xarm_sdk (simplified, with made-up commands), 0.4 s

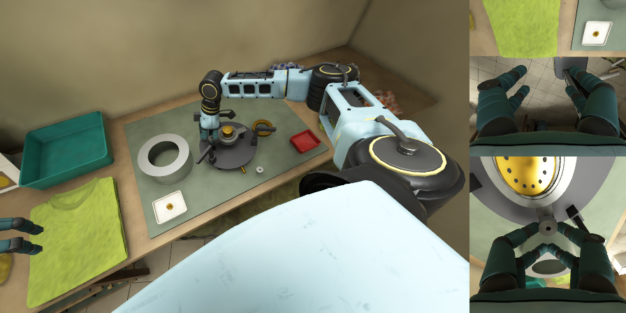R 505 -174 130, 1 23 -97, -95 32 6, 21, tips 18 -18 130, 19 20 131, -19 6 127, -19 -6 127. L 346 295 313, 0 -3 -100, -11 -99 3, 62, tips 19 39 131, 19 -39 131, -19 -39 131, -19 39 131. Base. Head -34 59. Camera 110 -37 664, 43 -29 -86, -56 -83 0
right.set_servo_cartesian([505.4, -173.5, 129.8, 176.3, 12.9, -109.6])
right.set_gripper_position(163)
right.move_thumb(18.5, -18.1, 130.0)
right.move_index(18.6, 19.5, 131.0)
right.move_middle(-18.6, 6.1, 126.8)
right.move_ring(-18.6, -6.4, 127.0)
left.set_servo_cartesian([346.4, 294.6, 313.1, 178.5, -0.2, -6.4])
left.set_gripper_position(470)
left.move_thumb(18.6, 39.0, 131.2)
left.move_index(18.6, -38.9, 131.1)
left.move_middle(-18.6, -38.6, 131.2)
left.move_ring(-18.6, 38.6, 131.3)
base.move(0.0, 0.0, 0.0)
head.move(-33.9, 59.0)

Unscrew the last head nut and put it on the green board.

right.set_servo_cartesian([510.2, -177.7, 129.7, 176.3, 11.9, -132.8])
right.set_gripper_position(224)
right.move_thumb(18.6, -22.9, 130.3)
right.move_index(18.6, 24.4, 131.1)
right.move_middle(-18.6, 10.5, 127.0)
right.move_ring(-18.6, -10.9, 127.3)
left.set_servo_cartesian([346.4, 294.2, 313.2, 178.5, -0.2, -6.4])
left.set_gripper_position(472)
left.move_thumb(18.6, 39.2, 131.2)
left.move_index(18.6, -38.4, 131.2)
left.move_middle(-18.6, -38.4, 131.2)
left.move_ring(-18.6, 38.9, 131.3)
base.move(-0.1, -0.1, 0.0)
